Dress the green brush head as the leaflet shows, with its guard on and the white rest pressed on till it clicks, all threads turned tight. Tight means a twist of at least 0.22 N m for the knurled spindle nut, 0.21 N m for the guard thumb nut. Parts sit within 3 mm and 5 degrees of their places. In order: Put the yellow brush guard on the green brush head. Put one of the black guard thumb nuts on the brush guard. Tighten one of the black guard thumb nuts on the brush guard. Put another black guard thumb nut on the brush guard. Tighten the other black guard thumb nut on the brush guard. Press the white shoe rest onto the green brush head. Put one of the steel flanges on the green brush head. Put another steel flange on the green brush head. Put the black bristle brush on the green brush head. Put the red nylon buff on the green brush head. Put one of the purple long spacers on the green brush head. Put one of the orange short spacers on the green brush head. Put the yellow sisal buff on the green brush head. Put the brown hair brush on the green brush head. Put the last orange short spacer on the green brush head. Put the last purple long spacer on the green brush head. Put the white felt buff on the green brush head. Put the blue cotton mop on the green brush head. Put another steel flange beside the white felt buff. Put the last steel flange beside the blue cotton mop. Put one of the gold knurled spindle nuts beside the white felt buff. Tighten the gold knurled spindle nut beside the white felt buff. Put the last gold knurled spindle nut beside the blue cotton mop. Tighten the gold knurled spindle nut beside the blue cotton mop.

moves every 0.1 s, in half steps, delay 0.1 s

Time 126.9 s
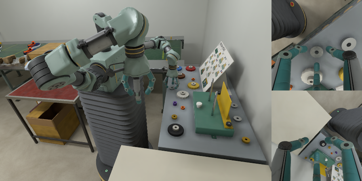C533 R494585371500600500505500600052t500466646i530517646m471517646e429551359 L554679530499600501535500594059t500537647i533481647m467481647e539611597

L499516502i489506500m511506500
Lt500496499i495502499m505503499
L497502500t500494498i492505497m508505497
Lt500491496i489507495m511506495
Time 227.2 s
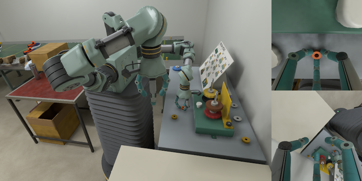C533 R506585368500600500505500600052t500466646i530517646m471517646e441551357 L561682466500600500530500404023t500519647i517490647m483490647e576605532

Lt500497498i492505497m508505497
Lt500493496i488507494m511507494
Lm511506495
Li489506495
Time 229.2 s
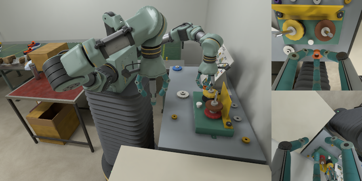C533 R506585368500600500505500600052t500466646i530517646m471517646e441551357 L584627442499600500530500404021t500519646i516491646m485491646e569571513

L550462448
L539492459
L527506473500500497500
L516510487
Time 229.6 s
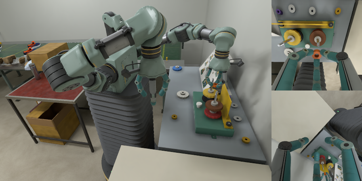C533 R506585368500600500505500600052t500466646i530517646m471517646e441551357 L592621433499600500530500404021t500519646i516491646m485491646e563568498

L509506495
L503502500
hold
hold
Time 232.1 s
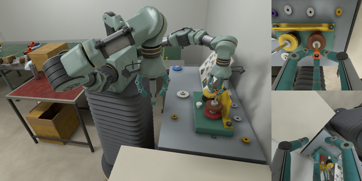C533 R506585368500600500505500600052t500466646i530517646m471517646e441551357 L595631431500600500529500404021t500519646i516491646m485491646e564574496

L497580503t500495498i491505496m508503497
L497572503t500498499i497502499m503501499
L499546504t500501500i501500500m499500500
L497520503t500502500i502499500m498499500
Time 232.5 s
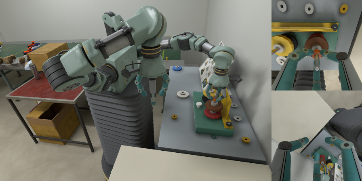C533 R506585368500600500505500600052t500466646i530517646m471517646e441551357 L594643432500600500529500404021t500519646i516491647m484491646e567581497

Lt500503500i503498500m497498500
Lt500504500i503498500m497498500
Lt500508501i508495500m492495500
hold
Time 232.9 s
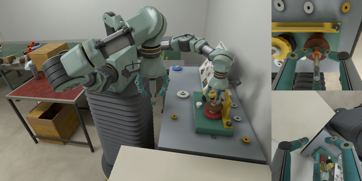C533 R506585368500600500505500600052t500466646i530517646m471517646e441551357 L594646431500600500529500404028t500523646i519489647m481489646e567583497

L499498504m494497500
Lt500502500
L499480504
L497456503500502500500t500501500
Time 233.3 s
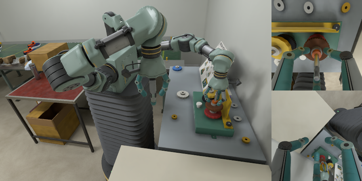C533 R506585368500600500505500600052t500466646i530517646m471517646e441551357 L594646432500600500529500404043t500529647i526485647m474485646e567583497

L497422503501506498500
L496396505503510500500
L494380513504516498500
L490374525504518498500
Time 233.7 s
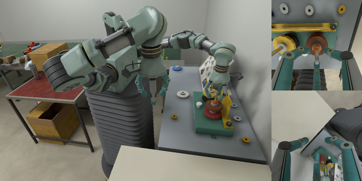C533 R506585368500600500505500600052t500466646i530517646m471517646e441551357 L594635432500600501526501403044t500530647i526485647m474485647e565576496

L478392555506520499500
L468418585506520499500
L461458613504520501500
L458494623504520501500e529486628
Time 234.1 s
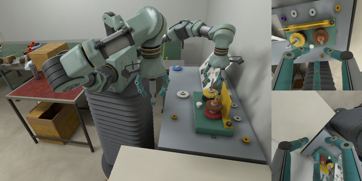C533 R506585367500600500505500600052t500466646i530517646m471517646e441550357 L592616439501600504514503401044t500530647i526485647m474485646e563563502

L460536615504518501500
L464570597504516501500
L472594575504514501500
L477604559504514501500
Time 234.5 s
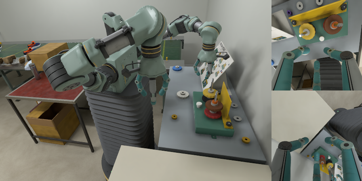C533 R506585368500600500505500600052t500466646i530517646m471517646e441551357 L585620459502600506503506400044t500530647i526485647m474485646e568563524

L482594544
L485574534502508501500
L489546522
L494522513
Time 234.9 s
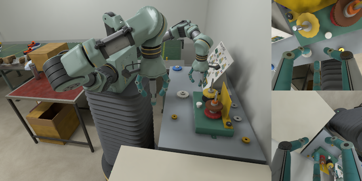C533 R506585368500600500505500600052t500466646i530517646m471517646e441551357 L581637467502600507496508400044t500530647i526485647m474485646e572572533

hold
hold
hold
hold
hold
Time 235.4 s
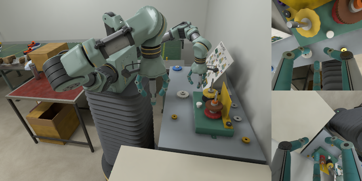C533 R506585368500600500505500600052t500466646i530517646m471517646e441551357 L581640469502600508495508400044t500530647i526485647m474485646e572574534

hold
L500498503
hold
hold
L499498502
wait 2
B500497493
B501491478
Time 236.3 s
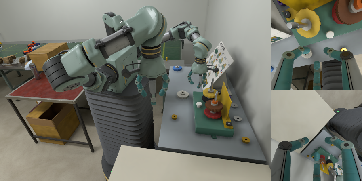C533 R506585368500600500505500600052t500466646i530517646m471517646e441551357 L581640468502600508495508400044t500530647i526485647m474485646e572574534

B502485460
B502480447
B502477443
B502479448
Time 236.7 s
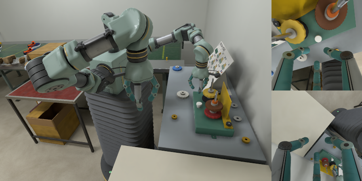C533 R493585359499600500516501599052t500466646i530517646m471517646e426551353 L577640451502600507485507401044t500530647i526485647m474485646e575574516

B501484460
B501492478
hold
hold
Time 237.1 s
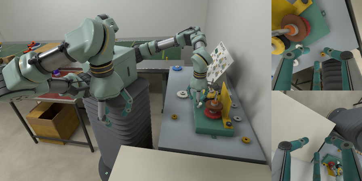C533 R473586346500600501527499596052t500466646i530517646m471517646e408551351 L568640428504600508473508404044t500530647i526485647m474485647e575574495

hold
hold
hold
hold
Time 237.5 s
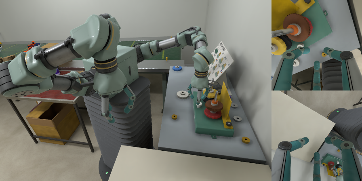C533 R475585349499600500527500596052t500466646i530517646m471517646e408551351 L570640430503600507473507404044t500530647i526485647m474485646e575574495

hold
hold
hold
hold
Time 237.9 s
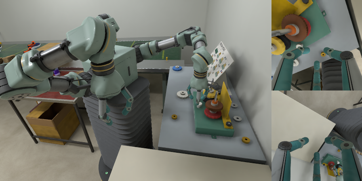C533 R474585347500600500527500596052t500466646i530517646m471517646e408551351 L569640429504600507473508404044t500530647i526485647m474485646e575574495

hold
L513482513500502500500
L531466525500504500500
L557448544501506498500
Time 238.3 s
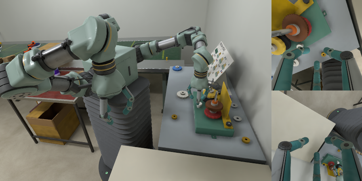C533 R474585348500600500527500596052t500466646i530517646m471517646e408551351 L570639430503600507473508404044t500530647i526485647m474485647e575573496

L575442557503508500500
L589444568503510500500
L598452573503512500500
L603464577503512500500
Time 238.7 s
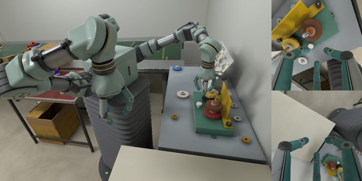C533 R474585348500600500527500596052t500466646i530517646m471517646e408551351 L582630438504600508469509405044t500530647i526485647m474485646e575568504

L604474578503512500500
L606482579503512500500
L607486581503512497500
L607492581503510497500
